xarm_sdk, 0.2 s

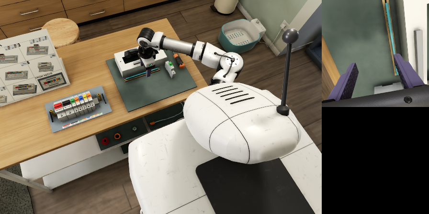R 714 -47 128, 0 0 -100, 100 2 0, 62. Base. Camera 74 230 1118, 38 -24 -89, -40 -91 8
arm.set_servo_cartesian([714.3, -47.5, 128.3, -179.8, -0.1, 91.4])
arm.set_gripper_position(481)
base.move(0.0, 0.0, 0.0)

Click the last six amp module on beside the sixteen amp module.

arm.set_servo_cartesian([719.2, -108.4, 128.8, -179.7, 0.1, 91.3])
base.move(-0.1, 0.0, 0.0)
